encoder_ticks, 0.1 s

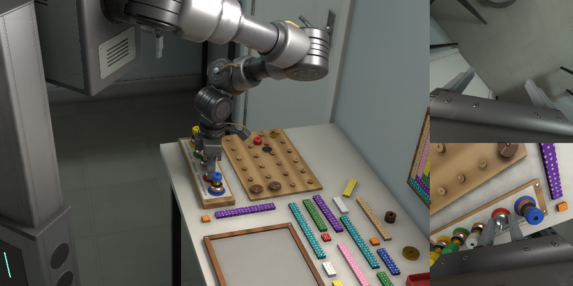R joints 60 37 -114 110 -56 -37 38, 323 -251 47, 0 0 -100, -87 -49 0, 28. L joints 38 -6 -6 65 -3 -103 11, 633 172 170, 0 0 -100, 0 100 0, 110. Torso joints 888. Camera -801 -832 1010, 73 37 -57, 48 -88 3
2729,2468,748,3301,1413,1633,2475,28,2485,1984,1980,2783,2015,872,2174,110,888

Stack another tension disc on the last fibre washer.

2728,2468,748,3301,1413,1633,2475,39,2485,1984,1980,2783,2015,872,2174,110,888
